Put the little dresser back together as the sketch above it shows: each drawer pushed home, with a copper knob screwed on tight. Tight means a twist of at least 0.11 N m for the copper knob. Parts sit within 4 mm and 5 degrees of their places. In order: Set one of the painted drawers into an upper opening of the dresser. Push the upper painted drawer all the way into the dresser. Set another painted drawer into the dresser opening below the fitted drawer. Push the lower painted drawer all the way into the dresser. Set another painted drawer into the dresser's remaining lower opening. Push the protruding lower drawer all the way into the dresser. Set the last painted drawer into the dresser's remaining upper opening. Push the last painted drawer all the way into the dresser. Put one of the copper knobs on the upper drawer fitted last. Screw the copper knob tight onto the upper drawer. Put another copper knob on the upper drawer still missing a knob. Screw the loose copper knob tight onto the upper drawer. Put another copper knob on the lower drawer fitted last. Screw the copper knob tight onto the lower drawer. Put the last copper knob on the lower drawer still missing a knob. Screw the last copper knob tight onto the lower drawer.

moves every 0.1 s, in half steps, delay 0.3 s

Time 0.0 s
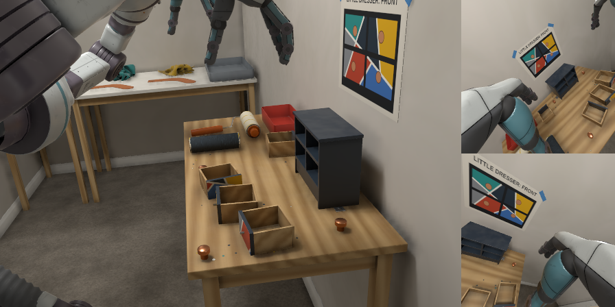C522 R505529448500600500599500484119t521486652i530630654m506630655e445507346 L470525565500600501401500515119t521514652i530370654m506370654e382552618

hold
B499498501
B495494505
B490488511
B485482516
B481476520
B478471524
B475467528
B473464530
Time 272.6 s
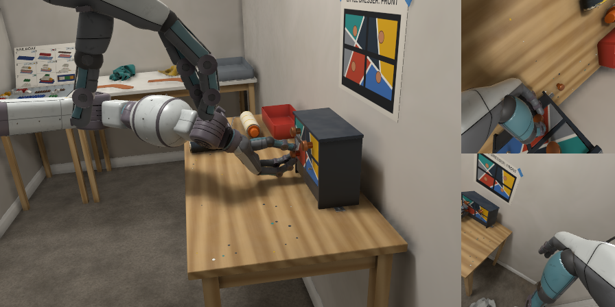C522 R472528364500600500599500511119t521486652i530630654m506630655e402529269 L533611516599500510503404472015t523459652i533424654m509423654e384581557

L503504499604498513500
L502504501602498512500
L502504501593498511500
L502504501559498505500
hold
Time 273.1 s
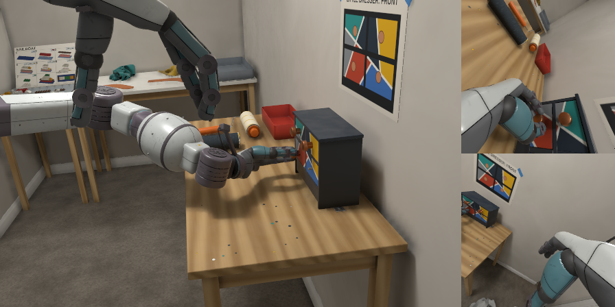C522 R472529364500600500599500511119t521486652i530630654m506630655e402529269 L533611515599500511510465407015t522460652i533424654m509423654e396577548

hold
L501502503
Lt500481494i499508498m499509497
Lt500494498i500502499m500503499
L501502503497500501500t500501500i500499500m500499500
L501502503493500500500
L501502503479500499500i500499500m500499500
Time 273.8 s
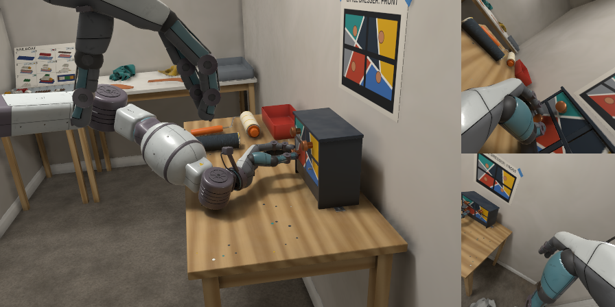C522 R472529364500600500599500511119t521486652i530630654m506630655e402529269 L533611515599499511511500401016t522460652i533424654m509423654e400576544

L501502503444500494500t500500499i500499500m500499500e487502513
L499500502411500490500t500502500i500497500m500497500
L498498499395500489500i500497500
L497500501392500489500
L499498502391500488500i499500500
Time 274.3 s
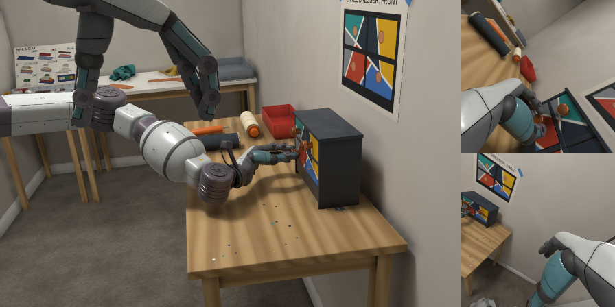C522 R472529364500600500599500511119t521486652i530630654m506630655e402529269 L533612515599500511511481402021t522463653i534422654m509422654e398577545

L499498502391502488500t500501500i499500500e449510541
L499500502392502487500
L499500502392502487500
L499500502392502487500t500501500i501499500m500499500
L499498502393504488500i501498501
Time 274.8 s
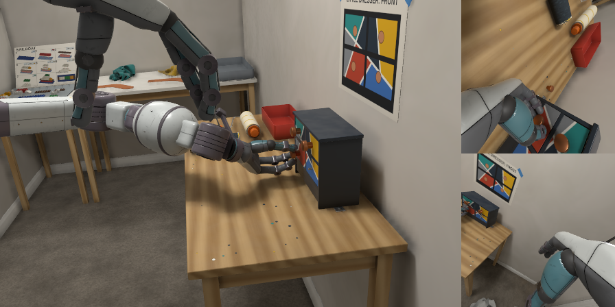C522 R472529364500600501599500511119t521486652i530630654m506630655e402529269 L533611516599500512505409460025t522465653i533420654m509419654e387580554

L498500499398504488500e449520527
L500500500403504487500t499501501m500499501
L499500502415502487500
L499500502428502489500e470544502
L500500500434502491500e476568489
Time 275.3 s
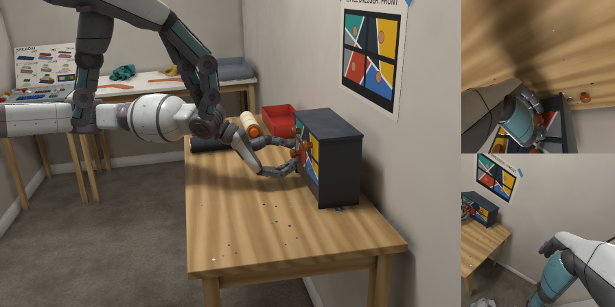C522 R472529364500600501599500511119t521486652i530630654m506630655e402529269 L532612516599500513494414551027t522466653i534418655m509418654e374586562

L500502500448502492500
L499504502473500494500
L500500500
hold
L499502497500502500500
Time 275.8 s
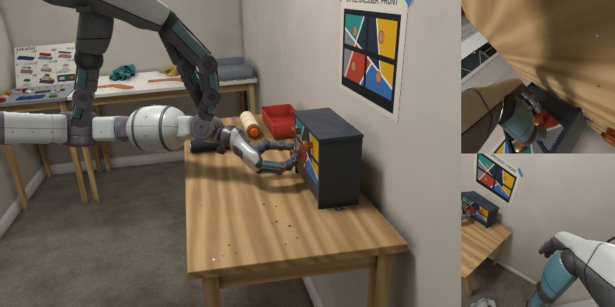C522 R472529364500600500599500511119t521486652i530630654m506630655e402529269 L532612516599501512489462592029t521467654i534418655m509417655e367599562

L500502500
hold
hold
hold
hold
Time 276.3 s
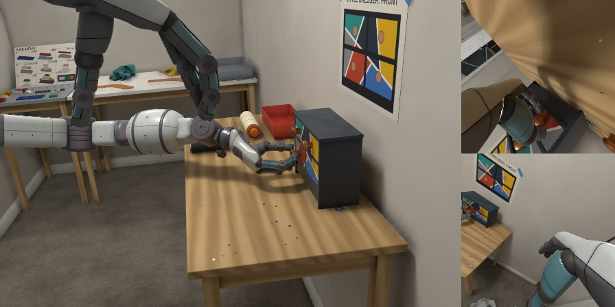C522 R472529364500600500599500511119t521486652i530630654m506630655e402529269 L532612516599500511489466593029t521467654i534418655m509417655e367601561

L500498500
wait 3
Lt500495500i500503500m500504500
Lt500493500i500505500m500506500
Li500505500
Lt500498500m500502500
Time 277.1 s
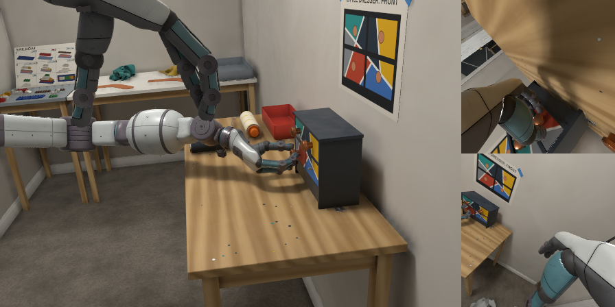C522 R472529364500600500599500511119t521486652i530630654m506630655e402529269 L532611516599500511489466593029t521467654i534418655m509417655e367601561

L499500502503500499500t501492498i499503499m500503498
L500500500507500500500t502483494i499507497m500507496
L500498500522500503500t502479493i498509497m500509496
L499500497539500506500
L499500497555500507500t502477491i498512496m499511495
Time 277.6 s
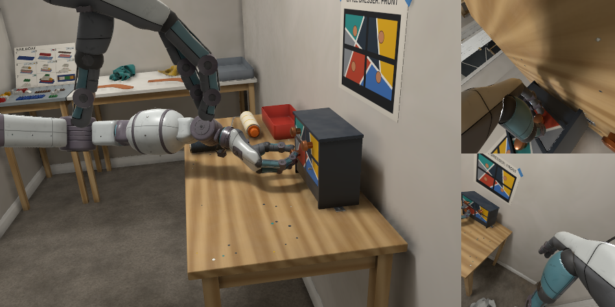C522 R472529364500600500599500511119t521486652i530630654m506630655e402529269 L532611516599499511489464593018t521461654i534422655m509422655e367601561

L499500497564500508500t502475491m499512495
L501500498572498511500i498513496
L501500498585498513500t502474491i498513496m500512495
L501500498597498513500
L501500498601498513500e552468475
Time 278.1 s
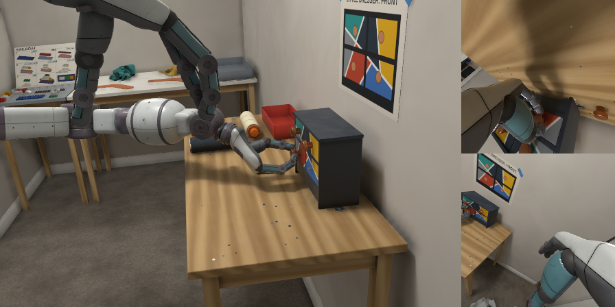C522 R472529364500600500599500511119t521486652i530630654m506630655e402529269 L533611516599499511492428569016t522459653i533422654m509423654e370590563

L501502498604498513500
L501502498604498513500t502476491i499512496
L503502499604498513500t501476492m499511496
L502502501602498512500
L502502501602496512500t501477492i498510497m499510496e551482462
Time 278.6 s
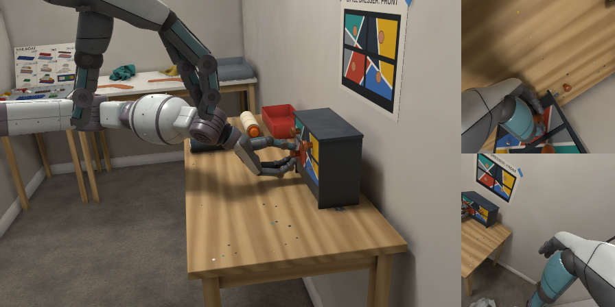C522 R472528364500600500599500511119t521486652i530630654m506630655e402529269 L533611516599499510500401489016t522459653i533423654m509423654e381583558

L502502501602496512500
L502502501604496513500t502478492
L502502501602498512500t502479493m500509496
L502502501593498511500i498509497
L501500503558498507500
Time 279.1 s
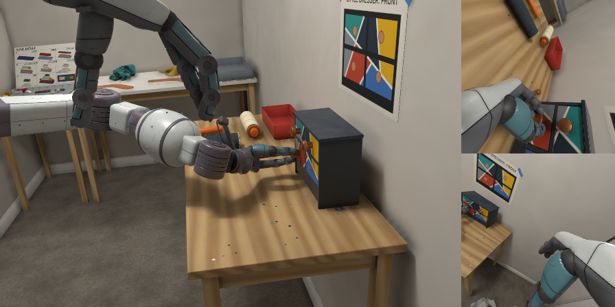C522 R472529364500600500599500511119t521486652i530630654m506630655e402529269 L533611515599500511509449415016t521459653i534423654m508423654e394578549

hold
L501500503503500499500
hold
hold
Lt501485495i499507498m500506498
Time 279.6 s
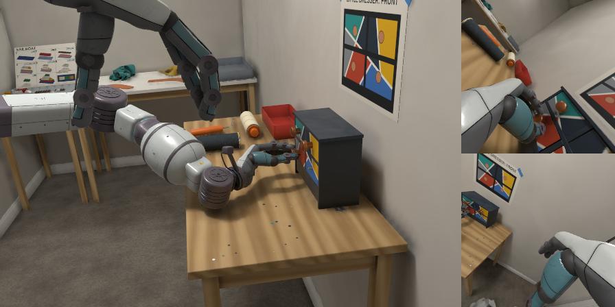C522 R472529364500600500599500511119t521486652i530630654m506630655e402529269 L533611515599500511511500401016t521460653i533423654m509423654e399577544

L501500503496498499500t500495499i500502500m500502500
L501500503491498499500t500501500i500499500m500499500
L499500502482500498500e498496503
L501500503448500495500i500499500m500499500
L499500502413500491500t501500500i500499500m500499500
L497500501396500487500t501502500i500496500m500497500
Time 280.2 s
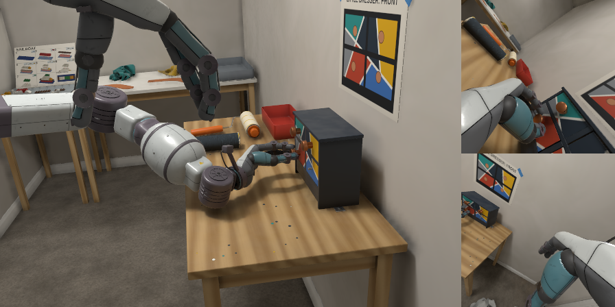C522 R472529364500600500599500511119t521486652i530630654m506630655e402529269 L533611515599500512512496401019t521462653i534423654m509423654e399577544

L499500502392500487500t501503500i500496500m500496500e457510536
L499500502391502488500t501503499m500497500
L499498502391502488500i499500500m500499500
L498500499392502489500t500501500i500501500
L500498500392502487500i500500501m500499500
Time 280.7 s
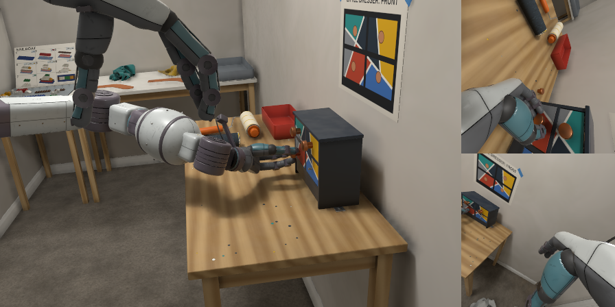C522 R472528364500600501599500511119t521486652i530630654m506630655e402529269 L533611516599499512507425434026t521465653i534418654m509419654e393580550

L499500502392504487500i501499500
L498502503393504488500e442520534
L497500501398504488500
L498500499402504489500
L499500502412502488500
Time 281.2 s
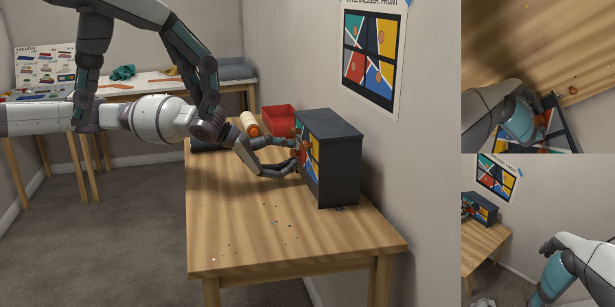C522 R472529364500600501599500511119t521486652i530630654m506630655e402529269 L533611516599500513497403524028t521466653i534418655m509417654e379585559

L501498503427502488500
L499500502434502491500
L499500502446500491500
L500502500468500494500
hold
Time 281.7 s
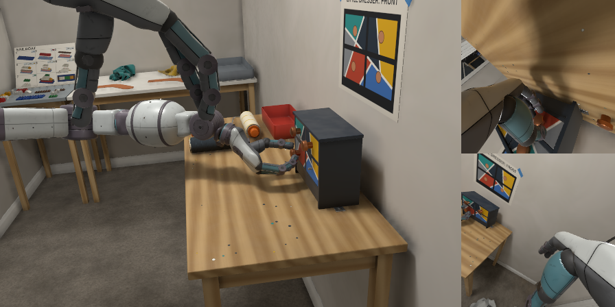C522 R472529364500600500599500511119t521486652i530630654m506630655e402529269 L532611516599500512490448585028t521466653i534418654m509417654e369591563

hold
hold
L500500500
Lt500497500i500502500m500502500
Lt500495500i500504500m500504500
Lm500504500
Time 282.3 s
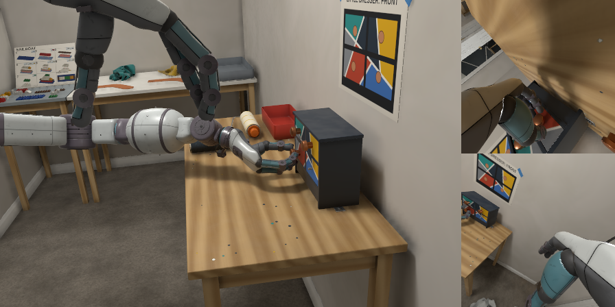C522 R472529364500600500599500511119t521486652i530630654m506630655e402529269 L532611516599500512489466593028t521466653i534418654m509417654e367599562

L500500500502500501500t500496500i500504500m501504500
Lt500496500i500504500m501504500
L500500500503500499500t500497499i499501500m500501500
L500500500509500501500t501486495i498506498m499506497e503478507
L501500498527500503500t502475491i498511496m499511495
L501498498544500505500t503472489i498513495m499512494
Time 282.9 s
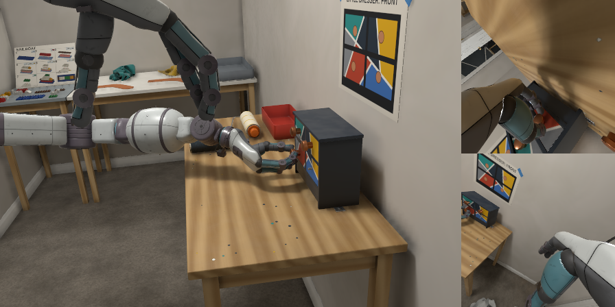C522 R472529364500600500599500511119t521486652i530630654m506630655e402529269 L532611516599500512489465593019t522462653i534422655m509422655e367599562

L501500498557500508500t503472489i498514495m499513494
L501500498566500509500t503471489i498514495m499514494
L501500498574500510500
L501500498585498513500
L501500498597498513500
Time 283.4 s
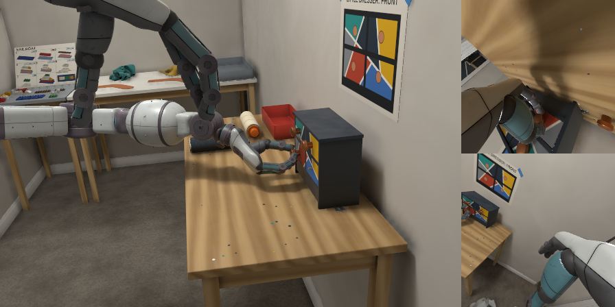C522 R472529364500600500599500511119t521486652i530630654m506630655e402529269 L533611516599499511490440579015t522459652i533423654m508423653e370589564

L503500499601498513500t502472490m500512495
L503502499604498513500
L503502499604498513500t502474490i498513496e560476463
L503502499604496513500
L503502499604496513500t502475491i498512496m500511495
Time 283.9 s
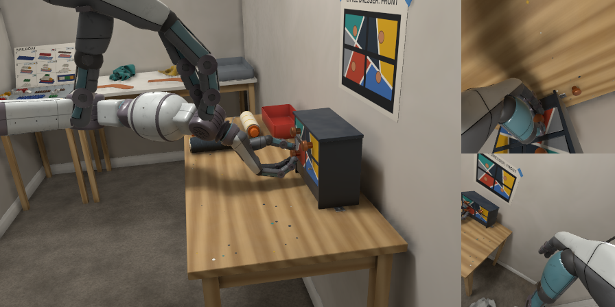C522 R472529364500600500599500511119t521486652i530630654m506630655e402529269 L533611516599499510498401514015t522459652i534423654m508424654e379582560

L503502499602496512500
L502502501602498512500t502476492m500510496e548486460
L502502501602498512500t502477492i498511497
L502502501604498513500
L502502501589498510500t502477492
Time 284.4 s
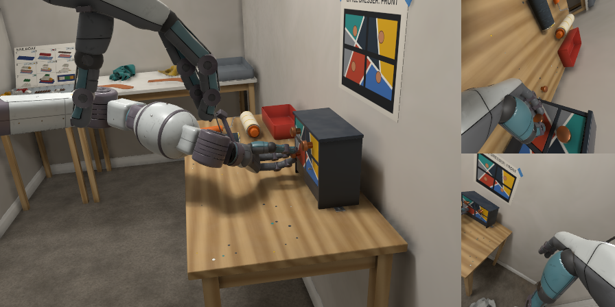C522 R472529364500600500599500511119t521486652i530630654m506630655e402529269 L533611515599500511507430429015t522459652i534423654m509423654e392577551

L502502501550498504500
Lt502478493i498510497m499510496
Lt502479493
L501500503500498500500m499509496
hold
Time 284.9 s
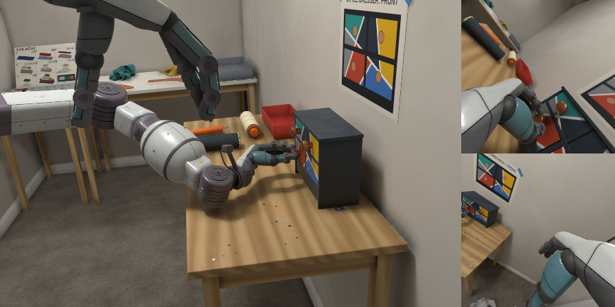C522 R472529364500600500599500511119t521486652i530630654m506630655e402529269 L533611515599500511511499401015t522459653i534423654m509423654e400574544

Lt502479493
Lt501487496i499506498m500506498
L501502503497500501500t500498500i500501500m500501500
L501502503496500499500t500501500i500499500m500499500
L501500503491500499500
L501500503473500497500t500500499i500499500m500499500e497498505
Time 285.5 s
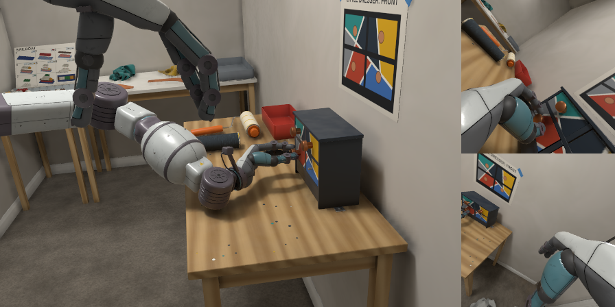C522 R472529364500600500599500511119t521486652i530630654m506630655e402529269 L533611515599500512512500401016t521460653i533423654m508423654e400575543

L501500503437500494500i500498500m500499500
L499500502407500489500t501503500i500495500m500495500
L497498501393500488500i500496500m500496500
L497500501392500489500t501503500i500498500m500498500e456510538
L499500502392502489500
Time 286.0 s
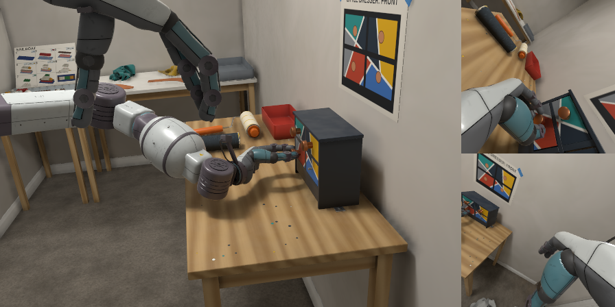C522 R472529364500600500599500511119t521486652i530630654m506630655e402529269 L533611515599500511511469406021t520463653i534421654m508422654e399575545

L500500500393502488500t500501500m501500500
L499500502392502487500m501499500
L499500502392502487500i500499500
L499500502392504487500e443516537
L499500502395504489500
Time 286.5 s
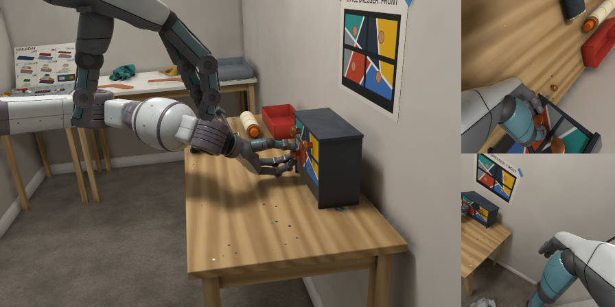C522 R472529364500600501599500511119t521486652i530630654m506630655e402529269 L533611516599499513503404472027t521466653i534418654m509419654e387579555

L499500502401504488500
L499500502408504488500t500501500
L499500502419502488500
L499500502430502490500e472552499
L499502497436502492500
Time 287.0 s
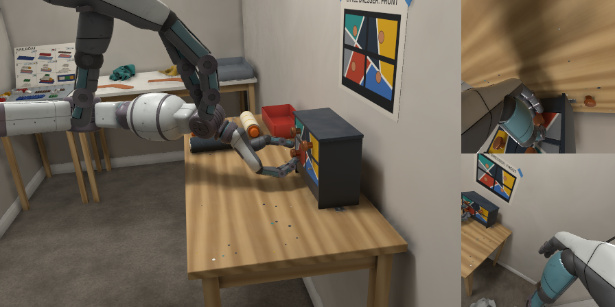C522 R472528364500600501599500511119t521486652i530630654m506630655e402529269 L533611516599500512493421560028t521466653i534417654m509418654e374585563

L500504500451502492500
L501500503476500494500
hold
hold
hold
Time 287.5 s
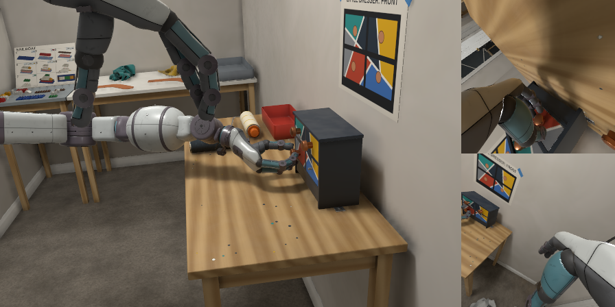C522 R472529364500600500599500511119t521486652i530630654m506630655e402529269 L532611516599500512489465593029t521467653i534417654m509418654e367597562

hold
L500502500
L501502498
L501502498
hold
hold
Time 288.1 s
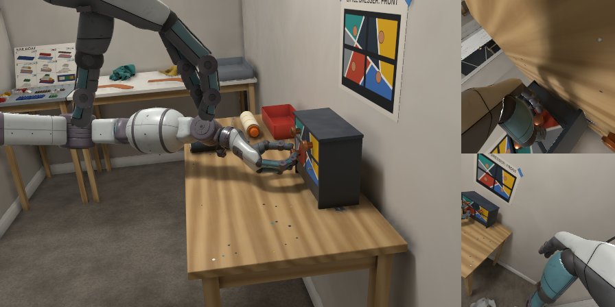C522 R472529364500600500599500511119t521486652i530630654m506630655e402529269 L532611516599499512489466593029t521467653i534417654m509418654e367599562

hold
Lt500498500i500503500m500503500
Lt500496500i500505500m500504500
hold
L500500500502500501500t500497500i500505500m500504500
Lt500497500i500504500m500504500
L500500500506500502500m500499500
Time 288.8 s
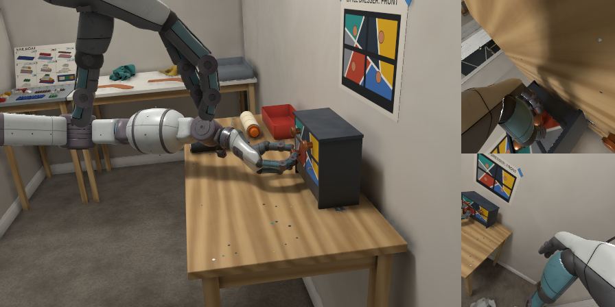C522 R472529364500600500599500511119t521486652i530630654m506630655e402529269 L532612516599499512489466593024t521465653i534421655m509421654e367599561

L500500500521500501500t500496499m500502499
L502500501538500504500t502484495i499507497m499507497
L501498498555500507500t503474491i498513495m499513495
L501498498563500510500t502480493i498510496m499510496
L501500498570500510500t501479493i498510497m500511496
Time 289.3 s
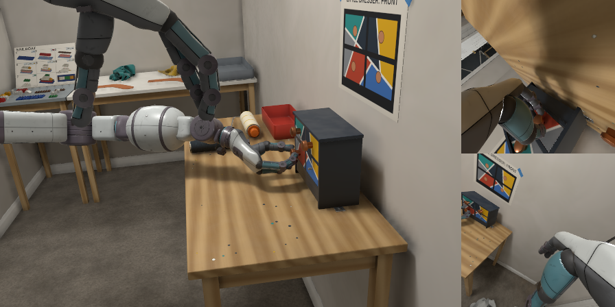C522 R472529364500600500599500511119t521486652i530630654m506630655e402529269 L532612516599499512489456589019t522462653i534424655m509422654e367596562

L501500498582500510500t501476492i498512496m500512495
L501500498594498514500t501473490i498513495m500513494
L504500498601498513500t502471489i498514495m499514494
L502500497603498515500t502472490i498513496
L502500497603498515500t501473490m499513495
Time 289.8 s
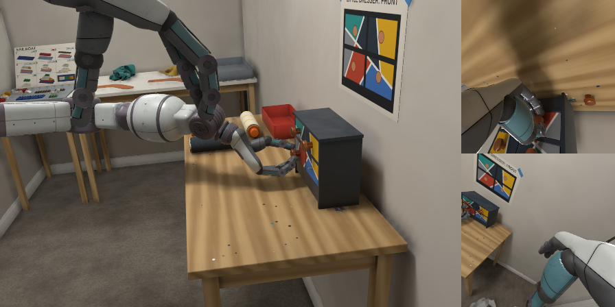C522 R472528364500600500599500511119t521486652i530630654m506630655e402529269 L533611516599499510494411545015t522461652i534426654m509424654e373585563

L502502497602496512500e558478462
L502502497602498512500t501475491i497511496m500512495
L504504498604498513500t501477492i498510496
L503504499604498513500t501479493i498509497m500511496
L501504498602496512500t501480493m499510496
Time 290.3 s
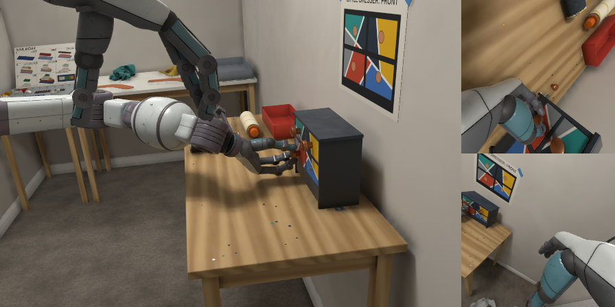C522 R472529364500600500599500511119t521486652i530630654m506630655e402529269 L533611516599499511504410456015t522460652i534426654m509424654e386579555

L503506499602496512500i498508497e542486461
L503506499596498510500t500480494
L503504499562498507500
L502506501524498504500t500479493i498509497
hold
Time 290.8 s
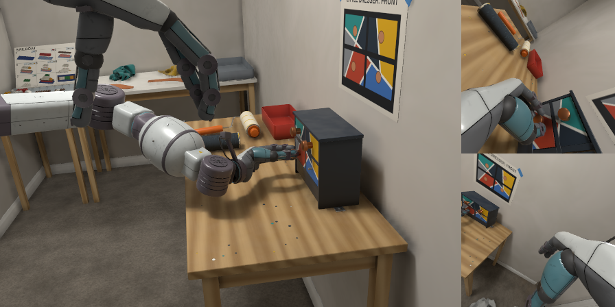C522 R472528364500600500599500511119t521486652i530630654m506630655e402529269 L533611515599500511511481402015t522461652i534426654m508424654e398576546

hold
Lt500489497i499505499m500506498
L502504501497500501500t500501500i501500500m500501500
L502504501493500500500i500499500m500499500
L502504501481500500500
L502504501448500495500t500500499i500499500m500499500
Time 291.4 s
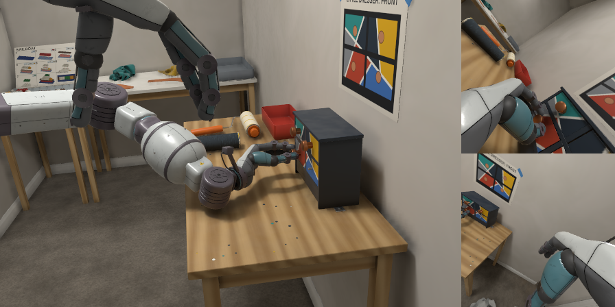C522 R472528364500600500599500511119t521486652i530630654m506630655e402529269 L533611515599499511511500401016t522461653i533425654m508423654e400575543

L499504502413500491500t500501500i500499500m500499500
L499502502395500489500t500503500i500496500m500496500e464510534
L499500502392500489500t500503500
L500498500393502488500t501503500
L499498502393502488500t500501500i500498500
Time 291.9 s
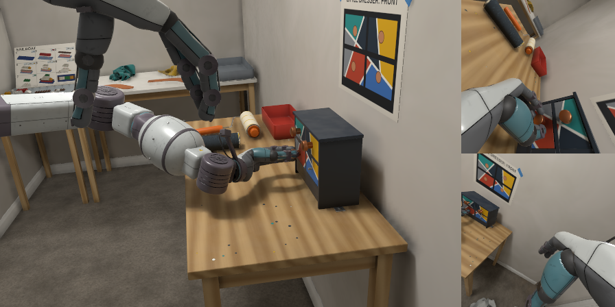C522 R472529364500600501599500511119t521486652i530630654m506630655e402529269 L533612515599499512510456411021t521464652i534423655m508422654e397577546

L499498502393502488500i500498500
L499498502393502488500i500498500m501499500e442512541
L499502502393504488500
L498500503393504488500i500499500
L498502503398504488500
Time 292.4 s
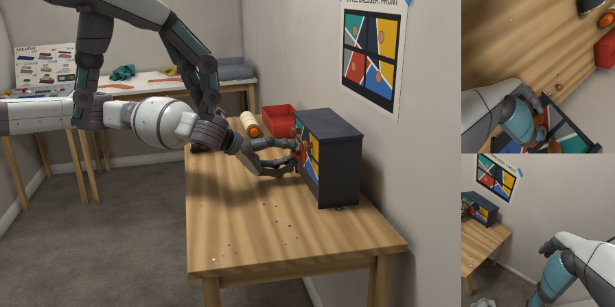C522 R472529364500600501599500511119t521486652i530630654m506630655e402529269 L533611516599499513501401486028t522467653i534419654m508418654e385581556

L499500502403504487500t500500501
L499502502415502487500
L501502503427502491500e471550500
L500502500434502491500
L500504500448502492500
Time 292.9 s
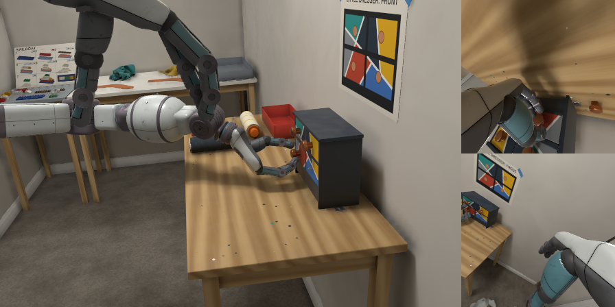C522 R472528364500600500599500511119t521486652i530630654m506630655e402529269 L533611516599500512491429570029t521467653i534418654m509417654e372587563

L501502503473500494500
L500502500
hold
hold
hold
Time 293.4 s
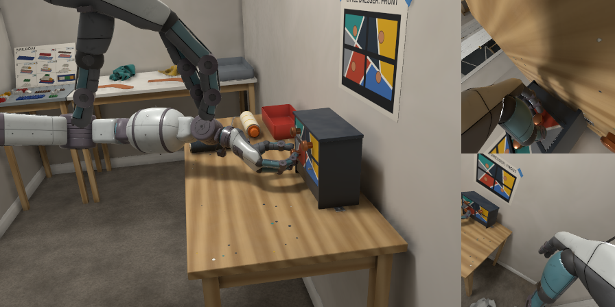C522 R472529364500600500599500511119t521486652i530630654m506630655e402529269 L532611517599500512488466593029t521467654i534418654m509417654e367599562

Lt500498500i500501500m500501500
Lt500494500i500504500m500505500
hold
Lt500494500i500505500m500505500
Li500505500m500499500
Lt500494498i500502499m500503499
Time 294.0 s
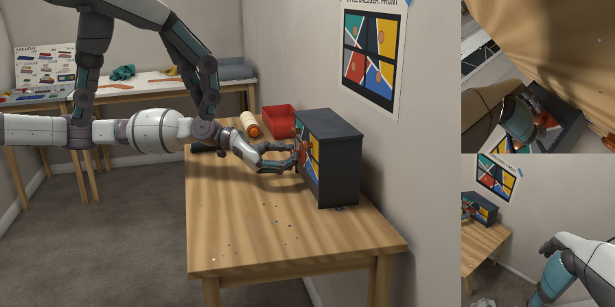C522 R472529364500600500599500511119t521486652i530630654m506630655e402529269 L532612516599500512489465593023t522464654i534420654m509420654e367600561

L500500500503500499500t501484495i499505498m499507497
L500500500507500500500t502481493i498507497m499510496
L500500500522500503500t502483495
L499500497539502506500t502482494i499509497m500510496
L499500497554502509500t501481494
